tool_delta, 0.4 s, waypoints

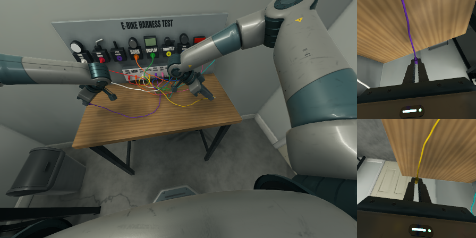R 173 442 474, 70 71 8, -11 0 99, 12. L -483 453 441, -69 71 13, -18 0 -98, 10. Base. Camera 555, 0 81 59, 100 0 0

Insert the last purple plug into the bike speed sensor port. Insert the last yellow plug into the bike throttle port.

R495542439472499471488 L479466449521499521491 B500500500
